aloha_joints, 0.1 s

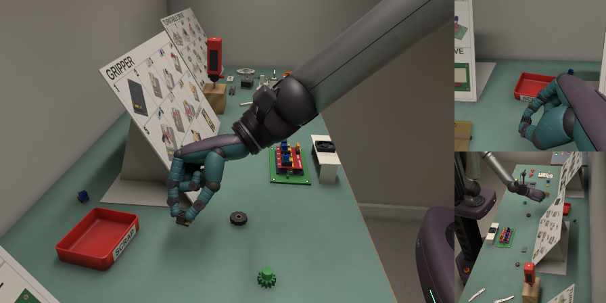R joints -20 15 -26 122 -79 -35 106, 523 111 943, 12 60 -79, 99 -7 10, 2, tips 15 35 124, 16 57 125, 7 45 63, -10 43 56, -22 41 51. Torso joints 580. Base. Camera 350 495 1259, 24 -85 -46, -96 -27 1
[-0.354, 0.255, -0.454, 2.136, -1.374, -0.606, 1.851, 0.02, 0.015, 0.035, 0.124, 0.016, 0.057, 0.125, 0.007, 0.045, 0.063, -0.010, 0.043, 0.056, -0.022, 0.041, 0.051, 0.580, 0.000, 0.000, 0.000]

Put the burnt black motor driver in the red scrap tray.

[-0.407, 0.300, -0.432, 2.073, -1.201, -0.436, 1.848, 0.00, 0.017, 0.048, 0.120, 0.018, 0.044, 0.121, 0.006, 0.045, 0.064, -0.010, 0.043, 0.056, -0.022, 0.041, 0.051, 0.580, 0.000, 0.000, 0.000]
